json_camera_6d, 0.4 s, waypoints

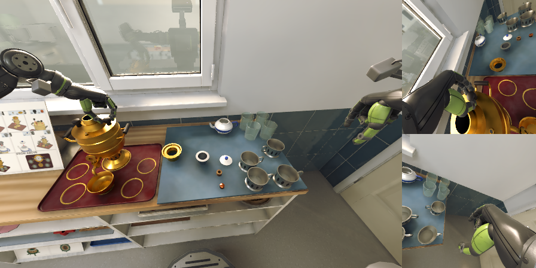R 407 -9 368, 1 75 67, 39 -62 68, 38, tips 15 10 124, 15 84 125, 6 43 74, -10 40 66, -22 39 60. L -352 -58 509, -1 74 67, -73 45 -51, 18, tips 16 -30 124, 24 -64 125, 6 -63 125, -10 -42 56, -22 -42 51. Base. Head -6 42. Camera 543, 0 -74 -67
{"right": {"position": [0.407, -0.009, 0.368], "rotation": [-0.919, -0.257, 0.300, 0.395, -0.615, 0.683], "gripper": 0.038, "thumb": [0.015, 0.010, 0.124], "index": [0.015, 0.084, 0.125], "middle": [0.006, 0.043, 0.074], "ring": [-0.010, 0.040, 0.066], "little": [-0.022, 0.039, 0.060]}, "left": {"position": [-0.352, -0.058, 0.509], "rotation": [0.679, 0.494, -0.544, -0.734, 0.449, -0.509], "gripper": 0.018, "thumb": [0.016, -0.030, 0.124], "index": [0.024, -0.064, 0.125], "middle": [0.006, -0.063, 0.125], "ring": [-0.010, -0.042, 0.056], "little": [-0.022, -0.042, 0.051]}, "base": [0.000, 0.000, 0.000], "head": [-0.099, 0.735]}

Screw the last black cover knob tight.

{"right": {"position": [0.407, -0.009, 0.368], "rotation": [-0.919, -0.257, 0.299, 0.395, -0.615, 0.683], "gripper": 0.038, "thumb": [0.015, 0.011, 0.124], "index": [0.015, 0.083, 0.125], "middle": [0.006, 0.043, 0.075], "ring": [-0.010, 0.040, 0.066], "little": [-0.021, 0.039, 0.060]}, "left": {"position": [-0.351, -0.058, 0.509], "rotation": [0.699, 0.485, -0.525, -0.715, 0.467, -0.521], "gripper": 0.019, "thumb": [0.016, -0.029, 0.124], "index": [0.024, -0.065, 0.125], "middle": [0.006, -0.064, 0.125], "ring": [-0.010, -0.043, 0.056], "little": [-0.021, -0.041, 0.051]}, "base": [0.000, 0.000, 0.000], "head": [-0.099, 0.735]}
